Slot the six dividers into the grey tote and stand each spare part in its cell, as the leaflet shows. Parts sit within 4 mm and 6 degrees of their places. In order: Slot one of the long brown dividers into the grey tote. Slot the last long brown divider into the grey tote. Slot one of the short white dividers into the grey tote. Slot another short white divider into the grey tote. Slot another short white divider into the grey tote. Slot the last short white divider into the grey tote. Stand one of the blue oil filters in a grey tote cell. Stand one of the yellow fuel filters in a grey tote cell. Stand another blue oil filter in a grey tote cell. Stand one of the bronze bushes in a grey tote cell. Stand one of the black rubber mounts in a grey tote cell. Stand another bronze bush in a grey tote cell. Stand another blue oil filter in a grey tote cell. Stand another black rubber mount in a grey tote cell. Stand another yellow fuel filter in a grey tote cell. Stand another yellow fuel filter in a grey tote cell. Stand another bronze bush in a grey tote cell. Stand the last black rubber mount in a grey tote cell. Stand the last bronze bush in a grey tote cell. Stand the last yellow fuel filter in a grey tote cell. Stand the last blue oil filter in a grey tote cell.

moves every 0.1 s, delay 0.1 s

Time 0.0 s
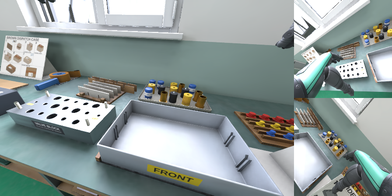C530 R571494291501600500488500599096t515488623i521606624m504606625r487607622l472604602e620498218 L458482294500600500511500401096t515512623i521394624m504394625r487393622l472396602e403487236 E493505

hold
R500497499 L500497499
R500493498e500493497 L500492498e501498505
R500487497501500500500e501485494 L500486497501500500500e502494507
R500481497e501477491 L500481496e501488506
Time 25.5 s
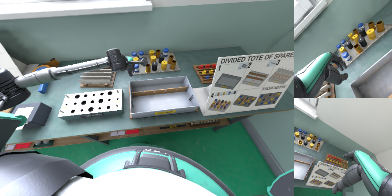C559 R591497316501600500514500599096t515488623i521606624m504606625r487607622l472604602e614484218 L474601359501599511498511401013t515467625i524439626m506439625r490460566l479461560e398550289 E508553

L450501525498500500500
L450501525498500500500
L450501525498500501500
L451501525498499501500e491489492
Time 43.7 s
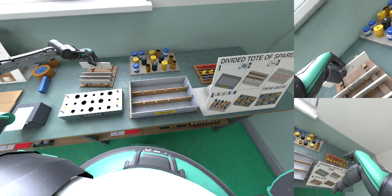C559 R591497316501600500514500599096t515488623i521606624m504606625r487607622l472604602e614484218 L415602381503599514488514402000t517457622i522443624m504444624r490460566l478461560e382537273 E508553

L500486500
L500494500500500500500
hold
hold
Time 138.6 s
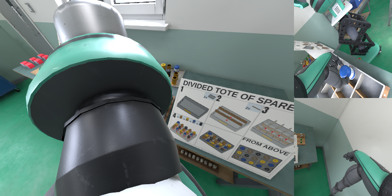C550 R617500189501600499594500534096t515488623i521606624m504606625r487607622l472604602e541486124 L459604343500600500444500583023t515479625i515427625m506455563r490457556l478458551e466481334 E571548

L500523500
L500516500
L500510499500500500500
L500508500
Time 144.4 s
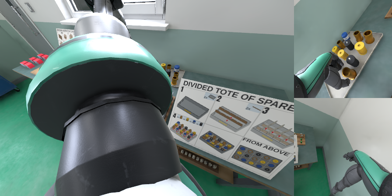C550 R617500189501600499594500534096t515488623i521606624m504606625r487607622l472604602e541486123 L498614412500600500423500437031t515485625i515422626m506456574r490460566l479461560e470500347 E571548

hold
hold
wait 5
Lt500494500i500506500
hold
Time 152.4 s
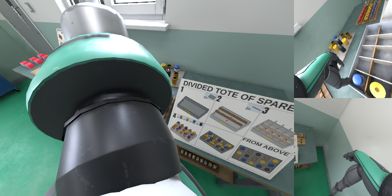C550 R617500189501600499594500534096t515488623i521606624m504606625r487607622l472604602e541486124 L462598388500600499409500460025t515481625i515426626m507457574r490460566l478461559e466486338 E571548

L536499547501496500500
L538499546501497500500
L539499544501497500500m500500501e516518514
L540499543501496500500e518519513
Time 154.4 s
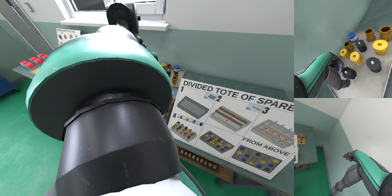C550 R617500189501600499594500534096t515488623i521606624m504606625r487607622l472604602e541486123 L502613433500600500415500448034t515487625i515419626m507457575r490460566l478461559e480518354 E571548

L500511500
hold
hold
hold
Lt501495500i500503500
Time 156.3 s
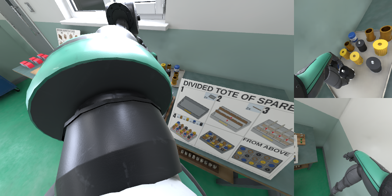C550 R617500189501600499594500534096t515488623i521606624m504606625r487607622l472604602e541486123 L502610433500600500414500448021t515479624i515429626m507456569r490460561l479461556e479518354 E571548

L490460482500512500500t501488498m500500497r500499497l500500498e499466490
L485474473500517500500
L483486468500519500500m500500497r500499498l500499498
L483494467499520500500
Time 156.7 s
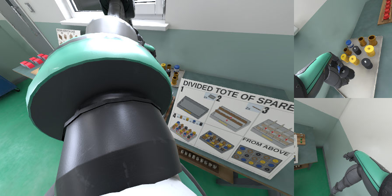C550 R617500189501600499594500534096t515488623i521606624m504606625r487607622l472604602e541486124 L498597425500600501407501464021t515479624i515429626m507456566r490459558l479460553e479504350 E571548

L483499466499520500500
L484499466499521501500m500499498r499499499l500499499
L484499466499521501500
L484499467499521500500
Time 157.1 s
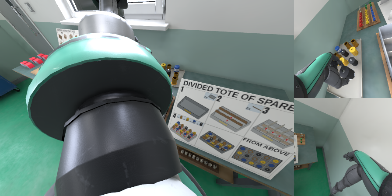C550 R617500189501600499594500534096t515488623i521606624m504606625r487607622l472604602e541486124 L492596412500600501400500491022t515479624i515429626m507456563r490459557l478459552e475498347 E571548

L484499467499520500500r500499499l500499499e499493497
L484499468499520500500
L485500468499521501500
L485500468499521501500
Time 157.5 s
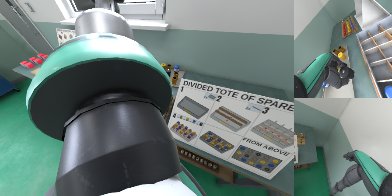C550 R617500189501600499594500534096t515488623i521606624m504606625r487607622l472604602e541486124 L485596399501600501402501519022t515479624i515429626m507455563r490458556l478458551e474494345 E571548

L485499468499520501500
L485499468499520500500
L484499468499521500500
L485499468499521500500
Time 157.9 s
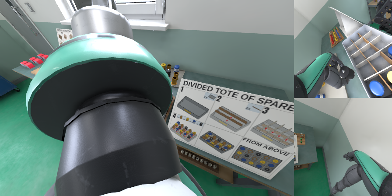C550 R617500189501600499594500534096t515488623i521606624m504606625r487607622l472604602e541486124 L479595386501600501411500545022t515479624i515429626m507455563r490458556l478458551e473490343 E571548

L484499467499521501500
L484499466499521501500
L484499466499520500500e506490493
L484500466500520500500
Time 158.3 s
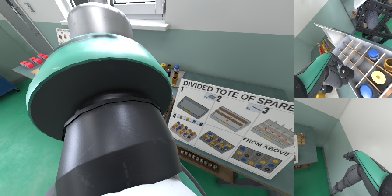C550 R617500189501600499594500534096t515488623i521606624m504606625r487607622l472604602e541486124 L473595373500600501427500569022t515479624i515429626m507455563r490458556l478458551e474486340 E571548

L484504467500520500500
L485509470499519501500
L490514480499516501500
L495516490499511500500
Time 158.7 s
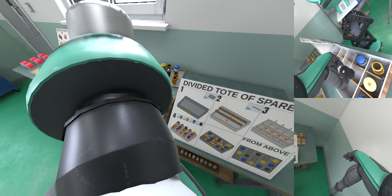C550 R617500189501600499594500534096t515488623i521606624m504606625r487607622l472604602e541486124 L466598360501600501448500585022t515479624i515429626m507455563r490458556l478458551e475483337 E571548

L499511497499506500500
hold
hold
hold
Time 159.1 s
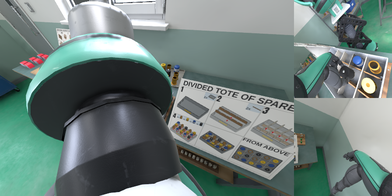C550 R617500189501600499594500534096t515488623i521606624m504606625r487607622l472604602e541486123 L466601359501600500455500589022t515479624i515429626m507455563r490458556l478458551e475485339 E571548

L500508500
L500519501500500501500
L501527502
L501528502
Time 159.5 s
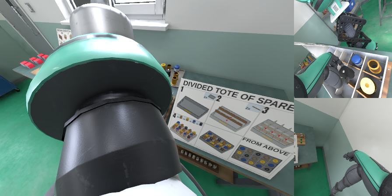C550 R617500189501600499594500534096t515488623i521606624m504606625r487607622l472604602e541486124 L466606359500600500455500589022t515479624i515429626m507455563r490458556l478458551e474488341 E571548

L501523501
L500516500500500500500
L500510499
L500508500
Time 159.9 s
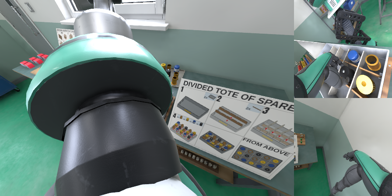C550 R617500189501600499594500534096t515488623i521606624m504606625r487607622l472604602e541486123 L466615359500600499455501589022t515479624i515429626m507455563r490458556l478458551e472495345 E571548

hold
L500501500
hold
hold
L500501500t501494499i501506499
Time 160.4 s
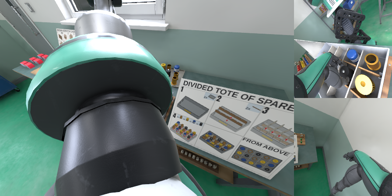C550 R617500189501600499594500534096t515488623i521606624m504606625r487607622l472604602e541486124 L466617359500600500455500589022t515479624i515429626m507455563r490458556l478458551e472496346 E571548

Lt500499500i500501500
Lt500501500i500499500
Lt500502500i500498500
Lt500502500i500498500
Lt500503500i500497500
Lt500503500i500496500m500501504r500500503l501502502
Lt500502500m500502507r500501504l500501503
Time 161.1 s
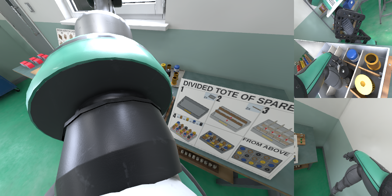C550 R617500189501600499594500534096t515488623i521606624m504606625r487607622l472604602e541486124 L466617359500600500455500589027t514483624i515425626m507455563r490458556l478458551e472496346 E571548

Lt501500500i500499500m500502507r500502507l501502506
Lm500500506l500501504
L500493500m500499505r500500504
L500482500r500500502l500500502
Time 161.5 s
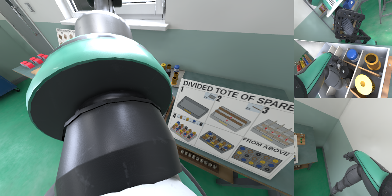C550 R617500189501600499594500534096t515488623i521606624m504606625r487607622l472604602e541486124 L466617359500600500455500589028t515483624i515423626m507457571r490460563l478460557e472496346 E571548

L500469504500498500500r500500502
L500460510500494500500r500500502e509478487
L501462522499489500500l501500501
L503475535498484499500r500500501
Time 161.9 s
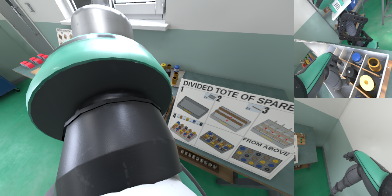C550 R617500189501600499594500534096t515488623i521606624m504606625r487607622l472604602e541486124 L466604362500600500450500587029t515483624i515423626m507456574r490460565l478460558e474489342 E571548

L504488544498481499500
L504496547498481498500l500501501
L506499546499481498500
L508500544500480499500
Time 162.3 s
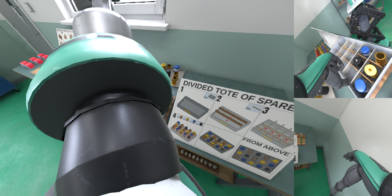C550 R617500189501600499594500534096t515488623i521606624m504606625r487607622l472604602e541486123 L468599379502600497430504572029t515483624i515423626m507456574r490460566l479461559e472493344 E571548

L510499542500480499500
L512499541500480498500
L515500540500480498500
L517500539500480498500
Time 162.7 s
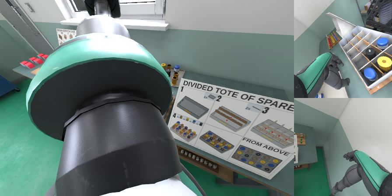C550 R617500189501600499594500534096t515488623i521606624m504606625r487607622l472604602e541486124 L472598396505600497413506550029t515483624i515423626m507456574r490460566l479461560e468503348 E571548

L520500537500481498500
L522500536500480498500
L524500534501480499500
L527499531501480498500
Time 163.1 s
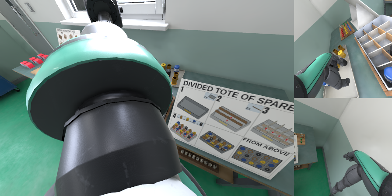C550 R617500189501600499594500534096t515488623i521606624m504606625r487607622l472604602e541486124 L480598411508600497403508524029t515483624i515423626m507456574r490460566l479461560e467511351 E571548

L530499529501480498500
L532499527501480498500
L533500525501480498500
L535500522501480498500e512496501
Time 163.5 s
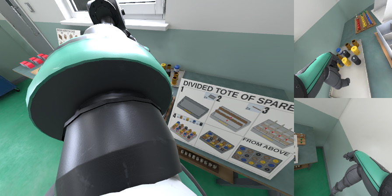C550 R617500189501600499594500534096t515488623i521606624m504606625r487607622l472604602e541486124 L492598422510599500401510497029t515483624i515423626m507456574r490460566l479461560e468514352 E571548

L537500520501480498500e513494501
L539499518501480498500
L541499515501480498500
L542500513502480498500
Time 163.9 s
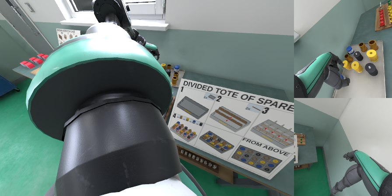C550 R617500189501600499594500534096t515488623i521606624m504606625r487607622l472604602e541486124 L507597431512599503405513470029t515483624i515423626m507456574r490460566l479461560e472513352 E571548

L543500511502480498500
L544499509502480499500
L545501508502481499500
L546506507502481499500
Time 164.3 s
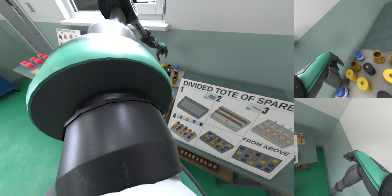C550 R617500189501600499594500534096t515488623i521606624m504606625r487607622l472604602e541486124 L525597435513599508417515446029t515483624i515423626m507456574r490460566l479461560e479509352 E571548

L537513505502483499500
L522518502501486499500
L508517500501491499500
L502509500
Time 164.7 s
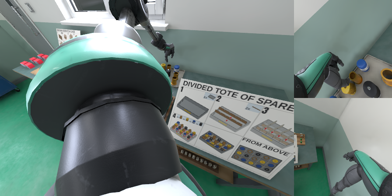C550 R617500189501600499594500534096t515488623i521606624m504606625r487607622l472604602e541486124 L537601437512599512430516431028t515483624i515423626m507456574r490460566l479461560e486511352 E571548

hold
hold
hold
L501510500t499502500i500498500
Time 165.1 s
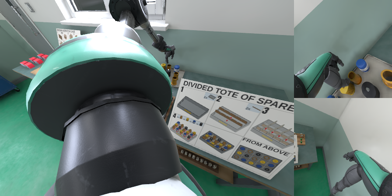C550 R617500189501600499594500534096t515488623i521606624m504606625r487607622l472604602e541486124 L537604437512599513432517429028t515483624i515423626m507456574r490460566l479461560e486512353 E571548

L501520500
L499527500t500502500
L500526500
L500523500
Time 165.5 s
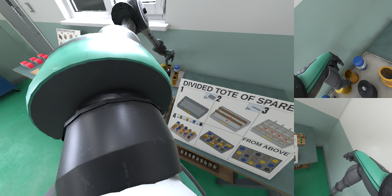C550 R617500189501600499594500534096t515488623i521606624m504606625r487607622l472604602e541486124 L537612437511599513432517428031t515485624i515421626m507456574r490460566l479461560e486517354 E571548

L500519500
L500511500
L500504500
hold
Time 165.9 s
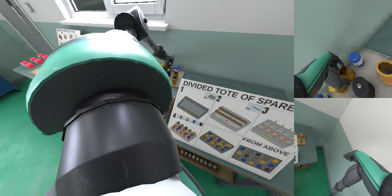C550 R617500189501600499594500534096t515488623i521606624m504606625r487607622l472604602e541486123 L537618437511599513432517428031t515485624i515421626m507456574r490460566l479461560e486524355 E571548

hold
Lt500494500i500506500
hold
Li500506500
Lt500496500i500507500
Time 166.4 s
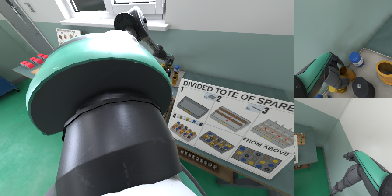C550 R617500189501600499594500534096t515488623i521606624m504606625r487607622l472604602e541486124 L537618437512598513432517428025t515481624i515426626m507456574r490460566l479461560e486524355 E571548

Lt500496500i500507500
Lt500496500i500507500
Lt500499499i500503499
Lt500495499i501507498r500500499l500500499
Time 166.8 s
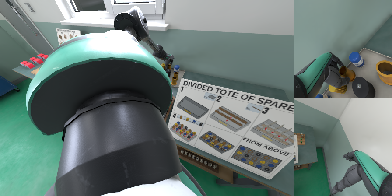C550 R617500189501600499594500534096t515488623i521606624m504606625r487607622l472604602e541486124 L537618437512598513432517428020t515479625i515431626m507456574r490460566l479461560e486524355 E571548

Lt501490498i502511497m500500497r500500497l501499498
Lt501487498i502513497l501499497
L500493500m500500497r500500497
L500483500m500500497r500500497l501500498
L499468500m500500497r500500497l500500498
L496454500m500500497r500500497l500500498
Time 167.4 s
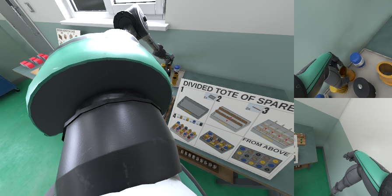C550 R617500189501600499594500534096t515488623i521606624m504606625r487607622l472604602e541486123 L537616437512599513432517428019t515479624i515433626m507456570r490460562l479460556e486522355 E571548

L484451499500502500500m500500497r500500497l500500498
L467460498500504500500
L453475496500506500500m500500497r500499497l500499498e472478492
L446488494500507500500e471486493
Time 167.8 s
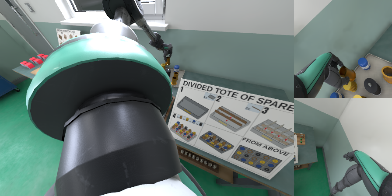C550 R617500189501600499594500534096t515488623i521606624m504606625r487607622l472604602e541486124 L531599437512598513430518430019t515479625i515433626m507456566r490460559l479460554e481508352 E571548

L444496491499507500500e471491493
L445499487499507500500m500499498r500499499l500499499e472492492
L447498481499507500500e475490491
L449497476500508501500e478487489
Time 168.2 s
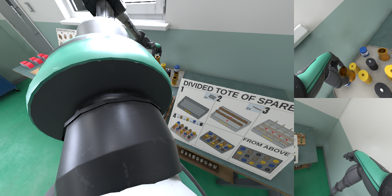C550 R617500189501600499594500534096t515488623i521606624m504606625r487607622l472604602e541486123 L513596434514598512425518436019t515479625i515434626m507456564r490459557l478459552e468504349 E571548

L452497471500508501500r499499499l500499499e481485488
L455498466500508500500
L460498461499508500500
L465498457499508500500
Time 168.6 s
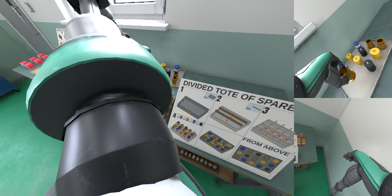C550 R617500189501600499594500534096t515488623i521606624m504606625r487607622l472604602e541486124 L491596422515598511418518446019t515479625i515434626m507455563r490458556l478458551e459498343 E571548

L470497453499508500500
L475497449499508500500
L481497447499508500500
L486498446499507501500
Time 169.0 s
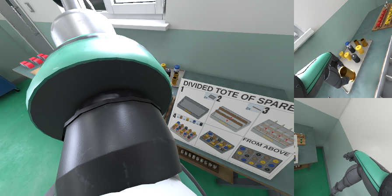C550 R617500189501600499594500534096t515488623i521606624m504606625r487607622l472604602e541486123 L479595403516598509413519455019t515479625i515434626m507455563r490458556l478458551e453490336 E571548

L489500447500507500500
L491504448500507500500
L494509458499507500500e496495492
L497516474499505500500e499504502
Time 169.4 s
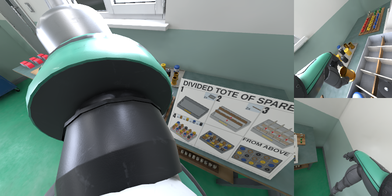C550 R617500189501600499594500534096t515488623i521606624m504606625r487607622l472604602e541486124 L474596382517598508409519463019t515479625i515434626m507455563r490458556l478458551e448484327 E571548

L499516489499503500500e499508507
hold
hold
L500499499
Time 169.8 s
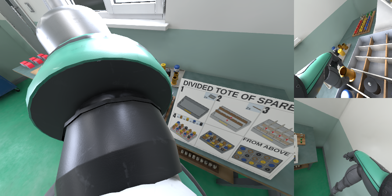C550 R617500189501600499594500534096t515488623i521606624m504606625r487607622l472604602e541486124 L473601375518598506407519467019t515479625i515434626m507455563r490458556l478458551e447485328 E571548

hold
L501504499
L501513500
L501523499500500501500
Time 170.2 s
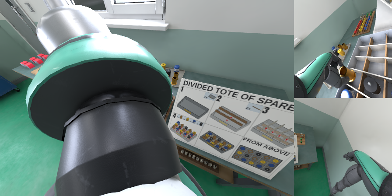C550 R617500189501600499594500534096t515488623i521606624m504606625r487607622l472604602e541486124 L473602375517598506407518467019t515479625i515434626m507455563r490458556l478458551e447486328 E571548

L501528499
L500527499
L500520499500500500500
L500514499
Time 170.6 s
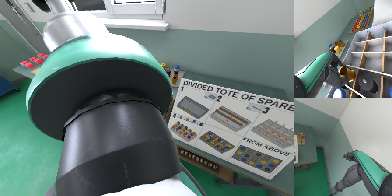C550 R617500189501600499594500534096t515488623i521606624m504606625r487607622l472604602e541486123 L474612375517598506407518467019t515479625i515434626m507455563r490458556l478458551e445493333 E571548

L500509500
L500506500
hold
hold
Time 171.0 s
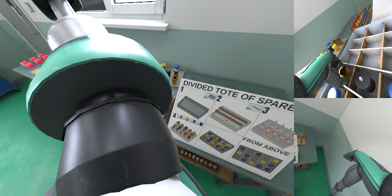C550 R617500189501600499594500534096t515488623i521606624m504606625r487607622l472604602e541486124 L474617375517598506407518467019t515479625i515434626m507455563r490458556l478458551e444497335 E571548

hold
L500500500t501493499i501505499
Lt500499500i500500501
Lt500501500i500499500
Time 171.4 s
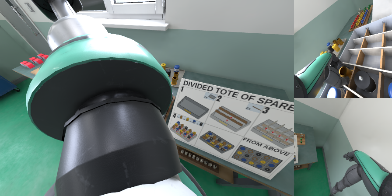C550 R617500189501600499594500534096t515488623i521606624m504606625r487607622l472604602e541486124 L474617375517598506407517467019t515479625i515433626m507455563r490458556l478458551e444497335 E571548

Lt500502500i500499500
Lt500503500i500499499
Lt500503500i500498500
Li500494499m500501504r500500503l501502502
Lt499500500i500495500m500502507r500501504l500501502
Lt500499500m499502507r500502507l500501504
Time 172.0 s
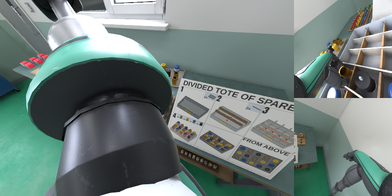C550 R617500189501600499594500534096t515488623i521606624m504606625r487607622l472604602e541486124 L474617375517598506407517467025t515482625i515430626m507455563r490458556l478458551e444498335 E571548

Lm499500506l500501503
L500494499t500499500m499499505r500500504l501502505
L500483499r500500502l501501504
L499470503i500501500r500500502l501501503
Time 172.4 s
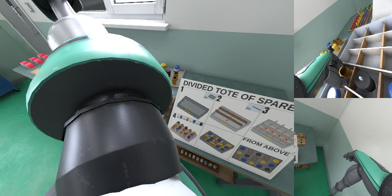C550 R617500189501600499594500534096t515488623i521606624m504606625r487607622l472604602e541486124 L474617375517598506407517467026t515482625i515425626m506457572r490459563l478460556e444497335 E571548

L496459508500499500500r500500502
L490460520500498500500r500500502l500500501
L483472534499496500500
L479486545499494500500
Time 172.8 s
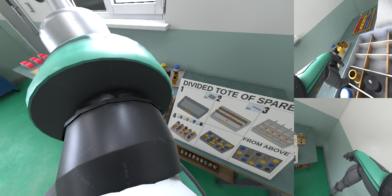C550 R617500189501600499594500534096t515488623i521606624m504606625r487607622l472604602e541486124 L472603378516598506408517466025t515481625i515425626m506456574r490459566l479461559e448487330 E571548

L478495550499493500500
L481498552500492501500
L485499553500491501500
L491498554501490501500
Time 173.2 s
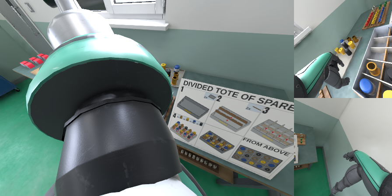C550 R617500189501600499594500534096t515488623i521606624m504606625r487607622l472604602e541486123 L464599397515599506411516458025t515481625i515425626m506456574r490459566l478461559e450492336 E571548

L498498555501489501500
L507498555501487501500
L516499553500486501500
L526498549500486501500
